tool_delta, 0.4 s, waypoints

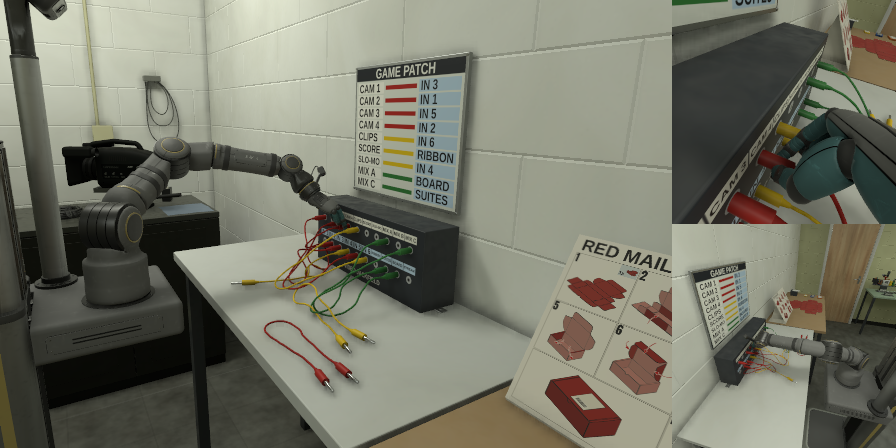R 17 310 1265, 44 83 34, 52 7 -85, 0, tips 11 39 100, 12 58 106, 5 38 52. Base. Camera 459, 0 24 97, 100 -1 0

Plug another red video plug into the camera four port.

R499508498501501499500t508531477i514448461m500499501 B500500500
